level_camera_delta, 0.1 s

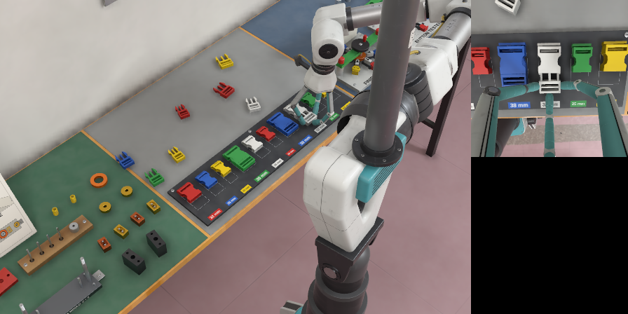R 194 1341 1289, -5 100 5, 97 3 24, 28, tips 0 -27 199, 25 14 200, -5 3 199. Camera 1362, -1 76 65, 100 1 0

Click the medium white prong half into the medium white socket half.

R494500506500500500485t500508498i492489497m500500500
